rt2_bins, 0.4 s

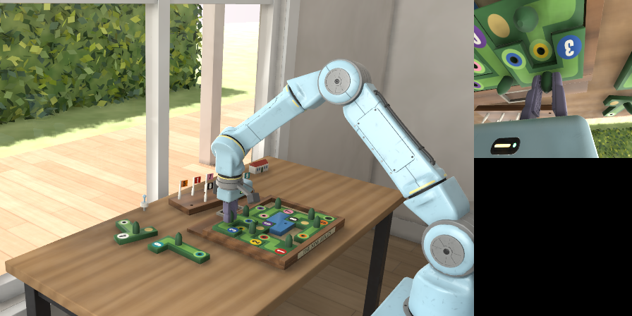R 613 39 830, 0 -1 -100, 0 100 -1, 16. Base. Camera -131 1047 1407, 56 -77 -31, -80 -60 5

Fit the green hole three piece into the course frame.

0 128 129 122 128 128 128 253 128 128 128
